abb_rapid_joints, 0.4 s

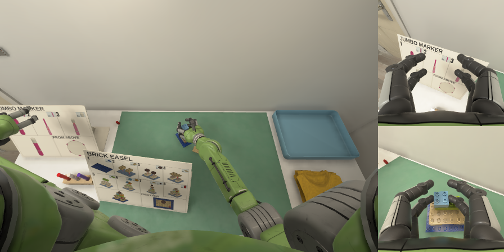R joints -22 -31 55 50 32 -16 63, 547 25 109, 76 44 -48, 50 -87 1, 25, tips 19 -21 146, 18 20 146, -18 21 147, -18 -22 146. L joints 65 -26 86 51 62 -83 69, 436 621 356, 77 28 -57, 34 -94 0, 62, tips 18 39 147, 18 -39 147, -18 -39 147, -18 39 147. Torso joints 807. Base. Head 0 60. Camera 99 2 875, 50 0 -87, 0 -100 0
T_ROB_R: MoveAbsJ [-22.2,-31.4,55.0,50.3,32.2,-16.5,62.8], vmax, fine, tool0;
T_ROB_R: g_MoveTo 25.1;
T_ROB_R: Set_thumb [18.5,-20.8,146.2];
T_ROB_R: Set_index [18.4,20.4,146.3];
T_ROB_R: Set_middle [-18.4,21.2,146.5];
T_ROB_R: Set_ring [-18.4,-21.7,146.2];
T_ROB_L: MoveAbsJ [65.3,-26.2,86.0,50.8,62.3,-83.3,68.8], vmax, fine, tool0;
T_ROB_L: g_MoveTo 61.7;
T_ROB_L: Set_thumb [18.4,39.1,146.9];
T_ROB_L: Set_index [18.4,-38.6,146.9];
T_ROB_L: Set_middle [-18.4,-38.6,146.9];
T_ROB_L: Set_ring [-18.4,38.6,146.9];
Set_torso [807.5];
Set_base [0.0,0.0,0.0];
Set_head [0.1,60.0];

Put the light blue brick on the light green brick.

T_ROB_R: MoveAbsJ [-22.3,-30.6,53.6,50.2,33.1,-15.8,61.6], vmax, fine, tool0;
T_ROB_R: g_MoveTo 25.3;
T_ROB_R: Set_thumb [18.5,-20.9,146.2];
T_ROB_R: Set_index [18.4,20.6,146.4];
T_ROB_R: Set_middle [-18.4,10.4,142.7];
T_ROB_R: Set_ring [-18.4,-10.1,143.6];
T_ROB_L: g_MoveTo 61.9;
T_ROB_L: Set_thumb [18.4,39.6,146.5];
T_ROB_L: Set_index [18.4,-38.8,146.9];
T_ROB_L: Set_middle [-18.4,-38.8,146.9];
T_ROB_L: Set_ring [-18.4,38.8,146.9];
